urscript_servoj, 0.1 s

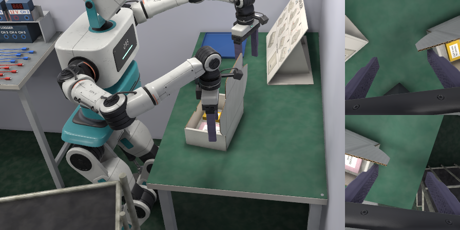R joints 100 40 -84 82 -83 104 -145, 520 -237 190, -1 0 -100, 16 -99 -1, 97. L joints 103 26 -89 69 -83 100 -159, 564 177 191, 3 1 -100, -37 -93 -2, 100. Torso joints 303. Base. Camera 814 -1303 1118, -29 73 -61, 95 28 -12
servoj([1.7505, 0.6909, -1.4586, 1.4296, -1.4551, 1.8148, -2.5391]) # right
rq_move(62) # right
servoj([1.8019, 0.4605, -1.5616, 1.1976, -1.4428, 1.7369, -2.7731]) # left
rq_move(57) # left
set_torso([0.303])
set_base([0.000, 0.000, 0.0000])

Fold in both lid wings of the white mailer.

servoj([1.7455, 0.5393, -1.4559, 1.3312, -1.4727, 1.8049, -2.6545]) # right
rq_move(68) # right
servoj([1.7926, 0.3475, -1.5465, 1.1578, -1.4607, 1.7039, -2.8665]) # left
rq_move(63) # left
set_base([0.000, 0.000, -0.0001])
